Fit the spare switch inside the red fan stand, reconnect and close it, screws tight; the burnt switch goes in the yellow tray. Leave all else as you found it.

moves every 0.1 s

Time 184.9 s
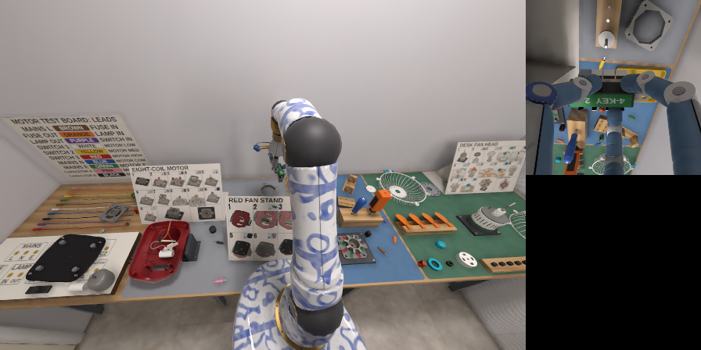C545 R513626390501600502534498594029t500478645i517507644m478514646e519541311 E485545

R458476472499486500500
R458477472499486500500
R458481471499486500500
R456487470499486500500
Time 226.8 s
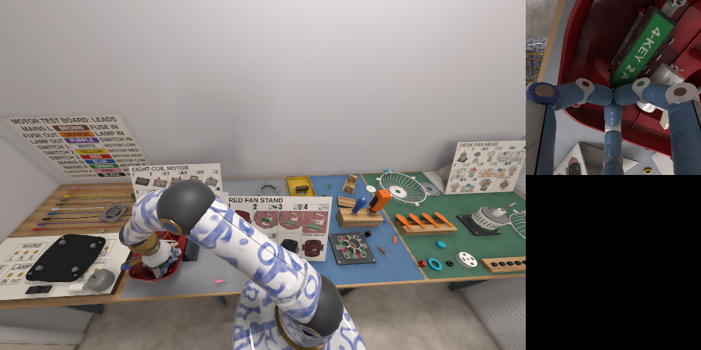C545 R407681310499600500496500600003t500490632i508505632m492504633e466562295 E485545

Rt500503498m505498496
R500501500
R500500500
R500497500
R500490499
R500483499
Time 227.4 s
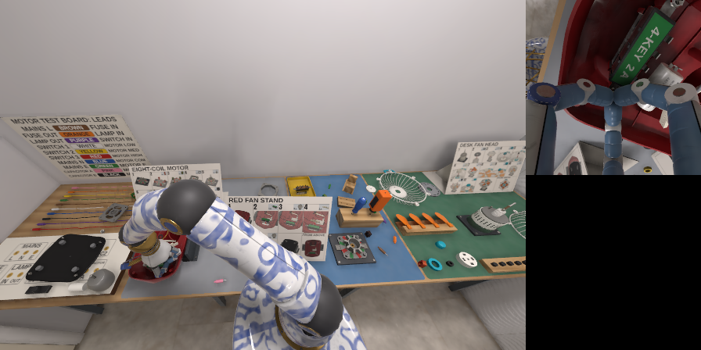C545 R407679310499600500496500600000t500492631i507504631m493504631e467562295 E485545

R501483500i497498498m504498498
R501487501500499499500
R500493500t500503502i497498502m502498502
Ri497498501m503498501
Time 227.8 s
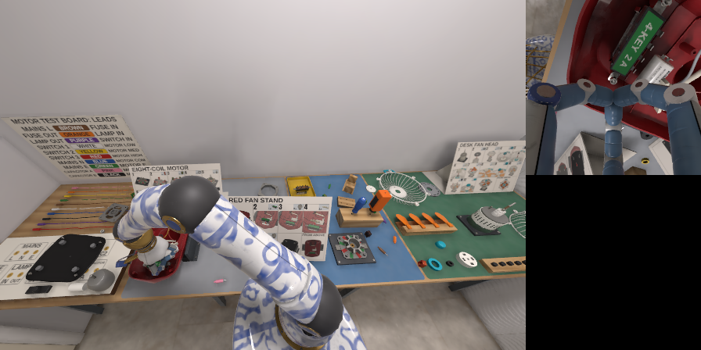C545 R407674310500600500495500600000t500492632i507504632m494504632e469559294 E485545

Rt500504501m503498501
Rt500502498i496498497m503498497
R500499500t500503497i495497496m505497496
R500494500t500501498i498498497m502499497
R500488500t500496499i503501498m497502498
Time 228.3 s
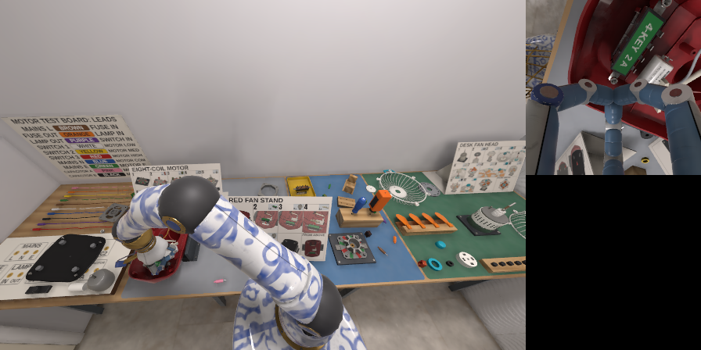C545 R407673310500600500495500600000t500492633i506504634m494504634e469559294 E485545

R501486500t500493499i506503499m494503499
R501487499m494503500
R500492500t500496500i505503500
R500497500
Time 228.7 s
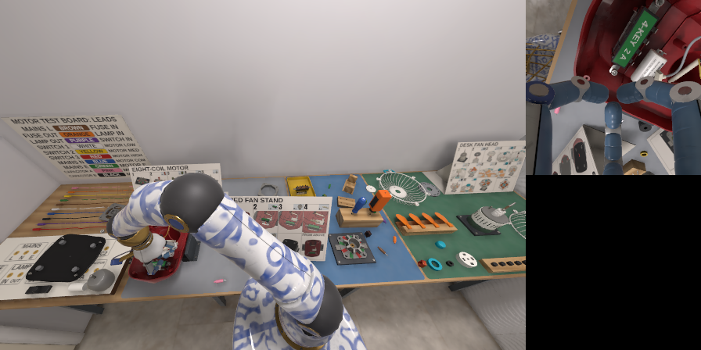C545 R407668310500600500495500600012t500486632i512507633m488507633e471556293 E485545

Ri501501500
hold
Rt500499501m499501500
Rt500492506i507504506m493504506
Rt500475514i525514515m475514515
Rt500453516i544525516m456525516
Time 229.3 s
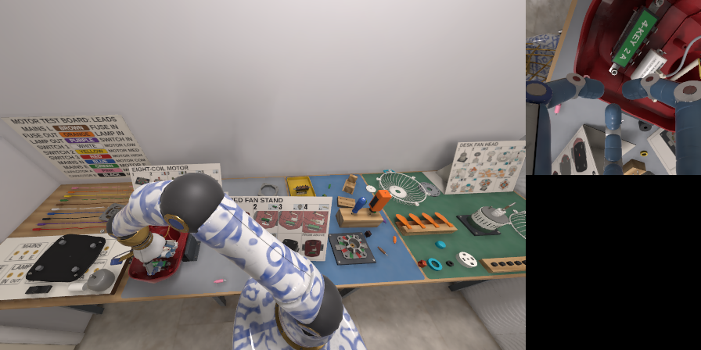C545 R407668310500600500495500600030t500477639i520511639m480511639e471556293 E485545

Rt500444509i546526509m454527509
Rt500461501i537522500m463522499
Rt500477496m480512496
hold
